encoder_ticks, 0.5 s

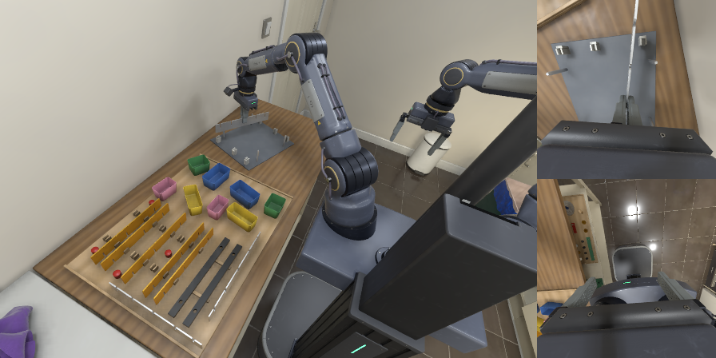R joints -43 25 12 100 -17 74 62, 305 52 283, 0 0 -100, 0 -100 0, 110. L joints 48 36 -16 65 -1 62 92, 337 672 109, 0 -1 -100, 48 88 -1, 2. Torso joints 573. Base. Camera -503 248 695, 68 21 -70, 43 -89 15
1559,2333,2188,3180,1851,2885,2758,110,2589,2462,1862,2789,2041,2759,3097,2,573,0,0,2048

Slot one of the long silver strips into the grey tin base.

1559,2332,2188,3181,1852,2885,2758,110,2587,2570,1843,2586,2077,2850,3229,0,574,0,0,2048
